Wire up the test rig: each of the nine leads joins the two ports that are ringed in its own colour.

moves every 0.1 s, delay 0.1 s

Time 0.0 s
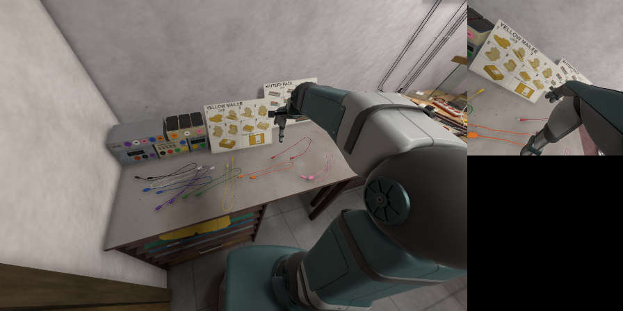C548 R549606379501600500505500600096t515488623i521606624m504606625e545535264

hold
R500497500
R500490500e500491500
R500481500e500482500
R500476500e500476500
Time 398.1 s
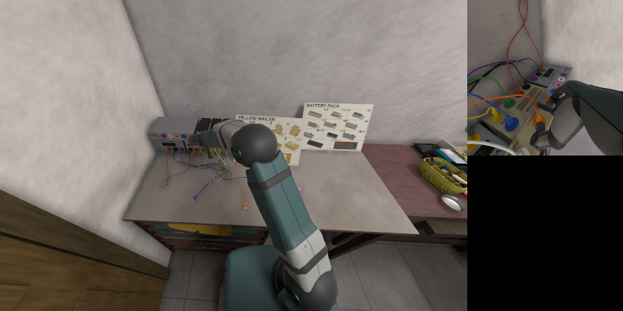C548 R456651413521567572402510519022t517522607i517573607m506544574e512562310

R512501480473523510500
R513501479474524509500
R514502479475525507500
R514503479475526506500
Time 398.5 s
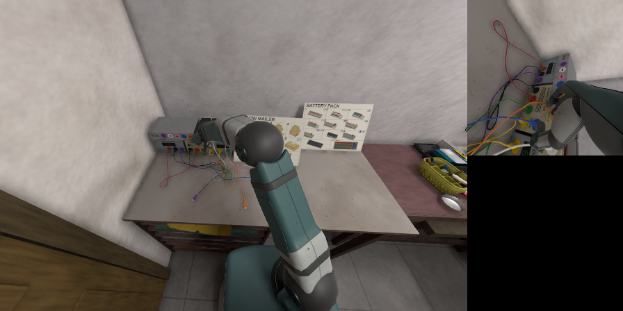C548 R461652403526590535411508545022t517521606i517573607m506544574e514559308

R514503480476528505500
R514504479477529504500
R515504479479529502500
R516505478479529501500
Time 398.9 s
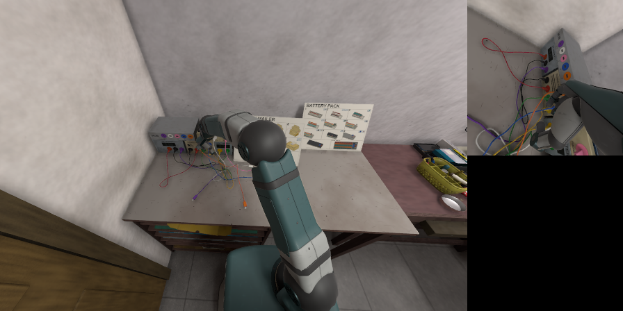C548 R466654394525597498430520568022t517521606i517573607m506544574e516559309

R517505478480530499500
R517505478481531498500
R517506477482531496500
R518507477482531495500
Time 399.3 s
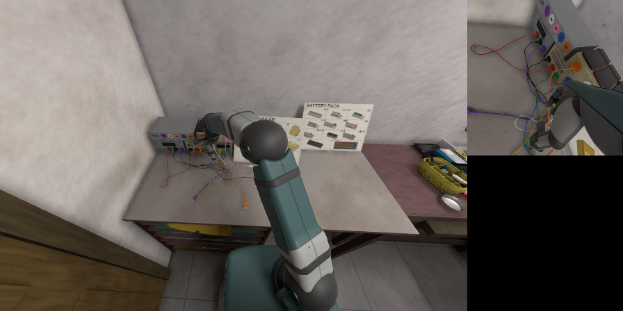C548 R473656383514590458467544584022t517521606i517573607m506544574e517560310

R519508476483532493500
R520508476484532492500
R521509475485531490500
R522510476486531489500
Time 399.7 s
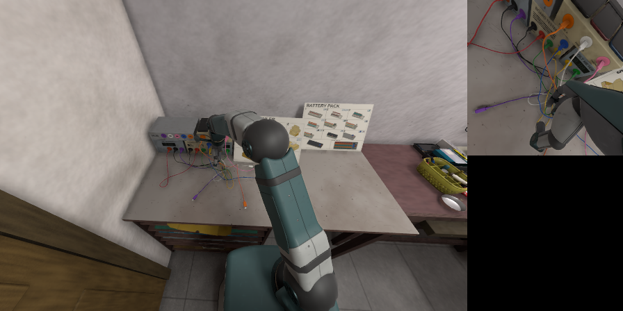C548 R480658372497577436509564576022t517521606i517573607m506544574e518560312

R523512477486531487500
R523513478487531486500
R522514478488530485500
R522515478488530483500
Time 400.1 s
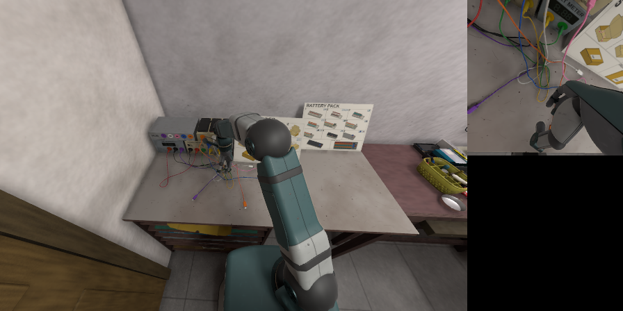C548 R489663362478565428549571550022t517521606i517573607m506544574e520561314

R523515479489529482500
R522515480489528481500
R522516480490528479500
R522517481490527478500
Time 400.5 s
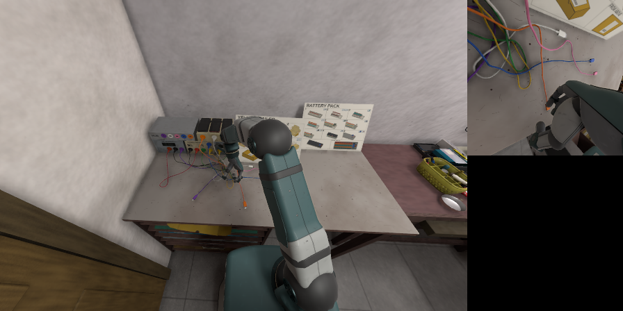C548 R498668354464561430579560512022t517521606i517573607m506544574e522564317

R522517481490526477500
R523518482490525475500
R522518483490523475500
R521517484491521475500
